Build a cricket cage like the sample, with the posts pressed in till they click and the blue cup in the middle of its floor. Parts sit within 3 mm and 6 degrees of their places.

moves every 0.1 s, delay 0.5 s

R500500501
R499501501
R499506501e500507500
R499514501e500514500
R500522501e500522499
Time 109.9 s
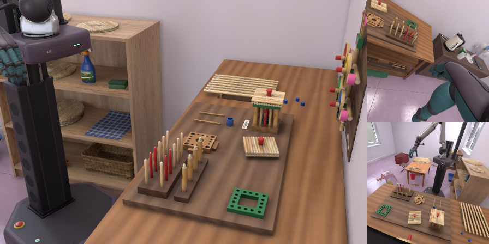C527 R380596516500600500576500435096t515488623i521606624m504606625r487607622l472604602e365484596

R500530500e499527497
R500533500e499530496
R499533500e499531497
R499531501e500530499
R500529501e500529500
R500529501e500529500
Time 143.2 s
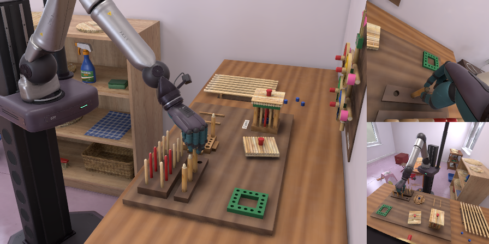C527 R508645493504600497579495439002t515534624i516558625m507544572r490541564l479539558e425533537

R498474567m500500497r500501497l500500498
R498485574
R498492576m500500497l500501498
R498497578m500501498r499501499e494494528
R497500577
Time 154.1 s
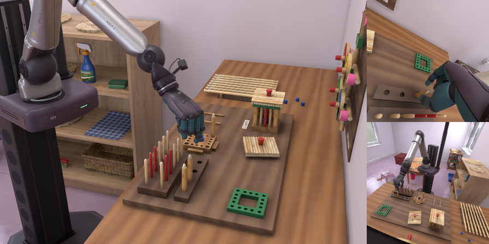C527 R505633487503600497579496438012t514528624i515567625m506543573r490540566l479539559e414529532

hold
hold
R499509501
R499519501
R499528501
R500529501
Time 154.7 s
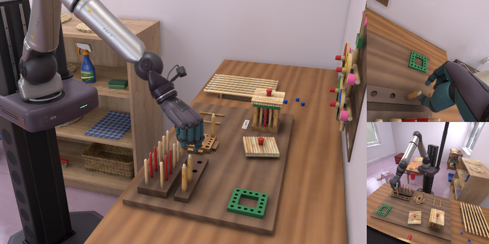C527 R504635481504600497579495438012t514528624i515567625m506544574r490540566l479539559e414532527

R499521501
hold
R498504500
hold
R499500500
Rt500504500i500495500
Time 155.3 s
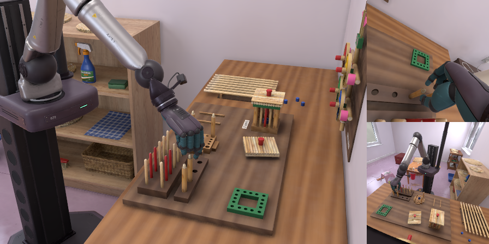C527 R505642481504600497579495438012t514528624i515567625m506544574r490540566l479539559e419534527

hold
Ri500495500
Rt501503500i501495500
Rt501503500i501495500
Rt500503500i500495500
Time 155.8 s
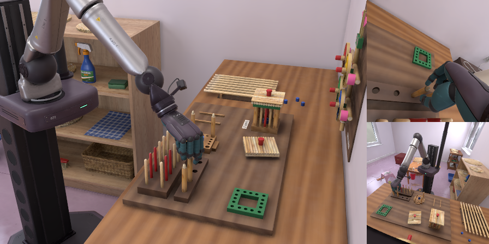C527 R504645481504600497579495438012t514528624i515567625m506544574r490540566l479539559e421535528

Rt500501500i500498499
Rt501505499i501494498m500500499r500500498l500501499
Rt501510497i502490496m500500497r500500497l500500498
Rt501511496i502490496l501500497
R499497500t501512496i502489496m500500497r500500497l501501497
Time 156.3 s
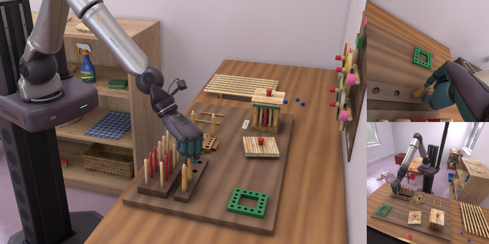C527 R505645481504600497579495438004t515533624i516559626m506544574r490540566l479539559e421535528

R499487500t501511497m500500497r500500497l501501497
R499474502m500500497r500500497
R502462512m500500497r500500497l500500498e478487504
R506456526e479485513
R512461542m500500497r500501497l500500498e487485523
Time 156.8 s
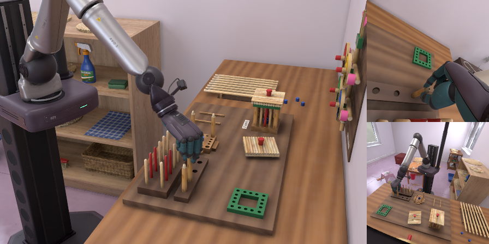C527 R505645481504600497579495438002t515534624i516557625m506544572r490540564l479539557e421535528

R517471555e496488530
R520483563m500500497l500501499e505492533
R521491566r499501498l500501499e510495533
R520496567e512497532
R520500567m500501499r499501499l500501499e514499530
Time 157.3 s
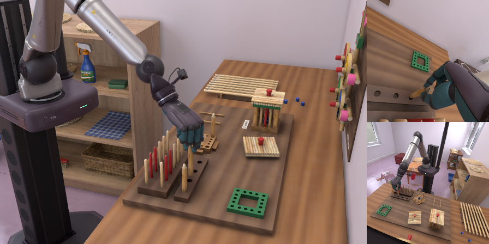C527 R505636483504600497579495438002t515534624i517557625m506544567r490540559l479540553e416531529

R519506563e517503527
R517514555e520506523
R511523539e521508518
R505527522e521509512
R501522509e515507507
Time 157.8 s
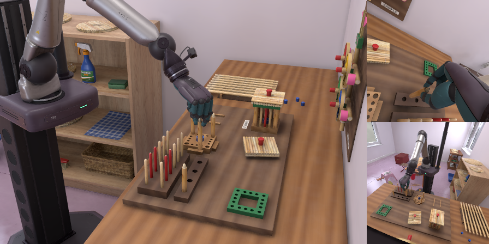C527 R513629506504600497579495438002t515534624i517557625m506544564r490542556l479541551e417528541

Re509505504
hold
hold
hold
R499500500
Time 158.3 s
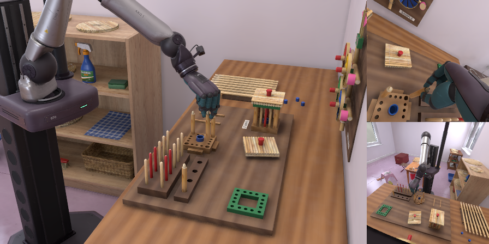C527 R519634525504600497579495438002t515534624i517557625m507545563r490542556l478542551e424530549

hold
R499503500
R499507500500500501500
R499509499
R499509499
R499506499500500501500
hold
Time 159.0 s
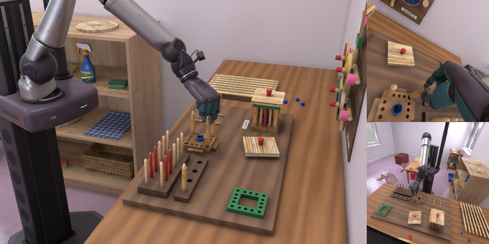C527 R520638526504600497579495438002t515534624i517557625m507545563r490542556l478542551e426531550

hold
hold
hold
R498503500
R498506500
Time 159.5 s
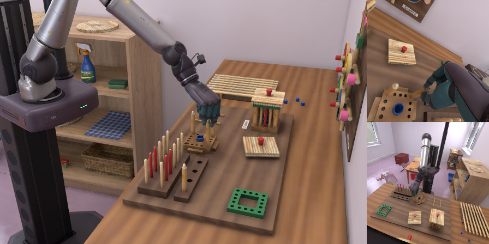C527 R520641526502600497579496438002t515534624i517557625m507545563r490542556l478542551e428532551

R498508500t502511497i501490497r500501500
R499507500
hold
Rt501508497i501492497
Rt500503499i500497499
Rt500499500i500501500
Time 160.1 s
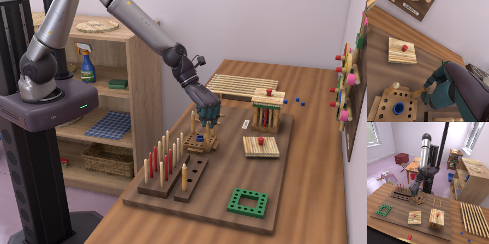C527 R520642526502600497579497438002t515534624i517558625m507545563r490542556l478542551e429533551

Rt500497500i500503500
Rt500496500i500504500
hold
Rt500499500i500503500m500499503r500498502l500499502
Rr500498504l500499503
R498498500i499500500m500499507r500497504l501497504
R498492500m500500505r500499506l501499505
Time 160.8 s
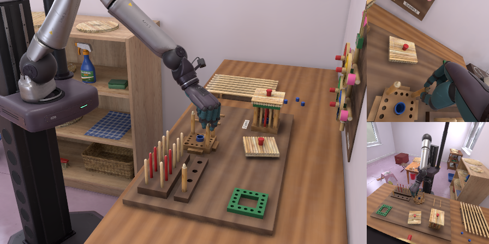C527 R520644526502600497579497438004t515533624i516559626m507545563r490543556l478542551e430533551

R498486500m500500503
R498486500m500500502r500501503l500500503
R498491500m500500502r500500502
Rm500500502r500500502l500500502
Rm500500502
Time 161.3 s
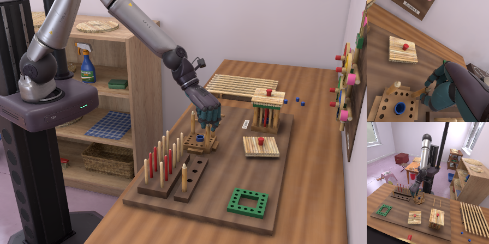C527 R520644526502600497579497438009t515530624i516564625m507544567r490540560l478540554e430533551

Rm499500502
Rt500504500i501495500m499500502
hold
Ri501494500m500500501
Rt499503500i500494500
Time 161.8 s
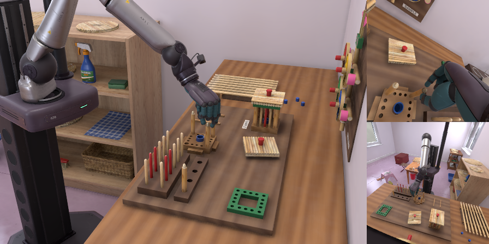C527 R519641526502600497579497439008t515530624i515563626m507544571r490540565l478539558e428532550

Rt499503501i500495500
Rt500503500i501494499
Rt501502499i501496498
Rt501506497i501492497m500500498r500500498l501500498
Rt501511496i501489496m500500497r500500497
Ri502490496m500500497r500500497l501500497
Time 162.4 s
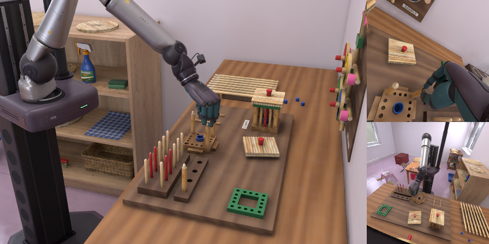C527 R519640526502600497579497438001t515534624i516556626m506543574r490540566l478539560e428532550

R499501500t501511497i502490496m500500497r500500497
R498505500m500500497r500500497l501500498
R498510500m500500497r500500497l500500498
R498515500m500500497r500500497l500500498
R498517500
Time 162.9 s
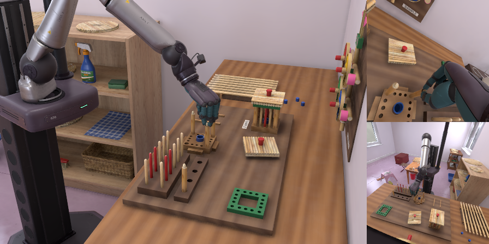C527 R519641526502600497579497438000t515535624i516553625m506544573r490540564l479539558e428532550

Rt502510497m500500497r500501497l500501498
R497513500
R497507500i502489496m500500497l500501498
R497502500
R497497500m500501498r500501499l500501499
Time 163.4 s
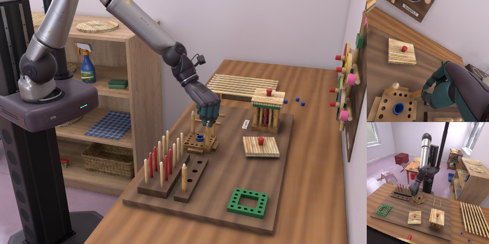C527 R520641526503600497579496439000t515536624i517553625m506544568r490540560l479539555e429532551

R497495500
R498493500
R498493500t501510497r499501499
hold
hold
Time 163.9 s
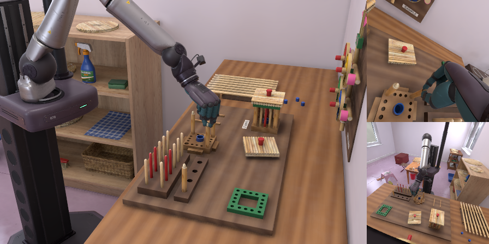C527 R520641526503600497579496438000t515536624i517553625m506544564r490541557l478541552e429533551

hold
hold
R499500500
R499502500
R498503500
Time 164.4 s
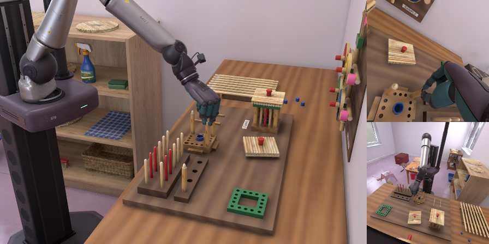C527 R519640526502600497579497438000t515535624i518553625m506545563r490542556l478542551e427532551

R498503500t501508497i501492497
Rt500503499i500497499
Rt500499500i500501500
Rt500497500i500503500
Rt500496500i500503500
Rt500498500
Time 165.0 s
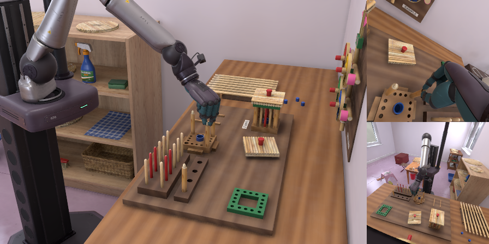C527 R519640526502600497579496438000t515535624i518553625m506545563r489542556l478542551e428532551

Rt500501500
hold
R499498499t500496500i499507499m500500502r500499501l500499501
R498489497i498508500m500500504r501497503l500499504
R496479491t500495500m500499504r500499506l500499503
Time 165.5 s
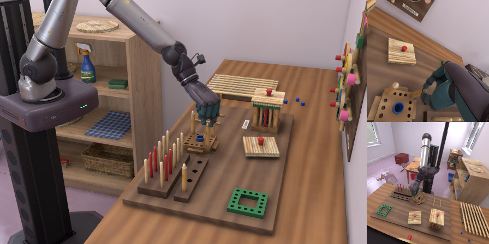C527 R519641526502600497579497439004t515532624i517557626m506545563r489542556l478542551e428532551

R490474475m500499507r500499505l501499505e480491482
R485477458500500499500m500500504l501499504
R480484443m500501504r500500502l501499504
R478490436m500500502r500500502
R477494434500500499500m500500502r500500502
R476496432m500500502r500500502
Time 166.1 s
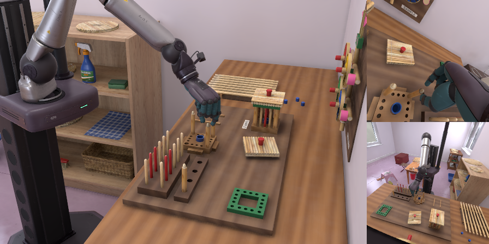C527 R519639525502600497579497438011t515528624i516565626m506544566r490540559l478540554e426531550

R476498432m500500502
R476499432500500499500r500500501
R477500433
R477502435
R480506445
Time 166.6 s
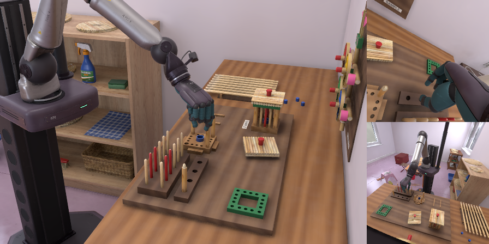C527 R512632503503600497579496439012t515527624i516566626m506544572r490540564l479539559e419529540

R484509457
R490508474
R494505486499500499500
hold
hold
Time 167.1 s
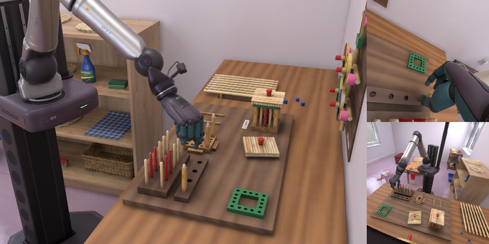C527 R504633478503600497579496438012t515527624i516566626m506544574r490540566l479539559e413531526

hold
hold
R499499501
hold
R500499502
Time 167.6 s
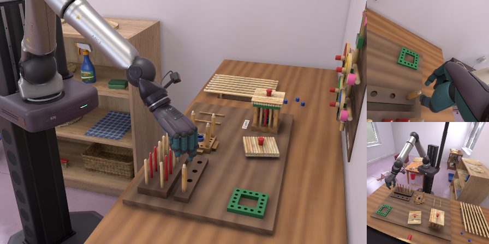C527 R500635469504600497579495438012t515527624i516566626m506544574r490540566l479539559e410534519

hold
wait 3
R498510500
R498520499
R498528499
R499528500
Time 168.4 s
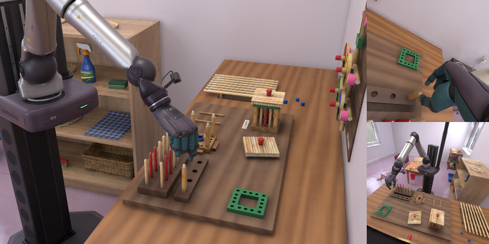C527 R501635469504600496579494439012t515527624i516566626m506544574r490540566l479539559e411534519

R499520500
R499512500
hold
hold
hold
Rt500504501i500494500
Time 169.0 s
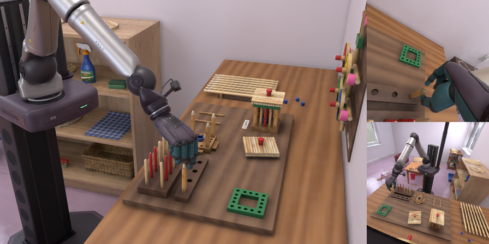C527 R501642469504600496579494439012t515527624i516566626m506544574r490540566l479539559e414536519

hold
Rt500504500i500494500
Rt500506500i500494500
Ri501494500
Rt500501499i500497499
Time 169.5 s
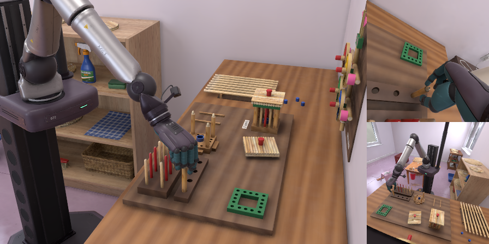C527 R501645469504600496579494439012t515527624i516566626m506544574r490540566l479539559e417537519

Rt501505498i501493497m500500499
Rt501510497i502490496m500500497r500501498l500500498
R499497501t501513496i502489496r500500497l501500497
R499485501m500500497r500500497e488497496
R499470502m500500497r500500497l501501497e479492497
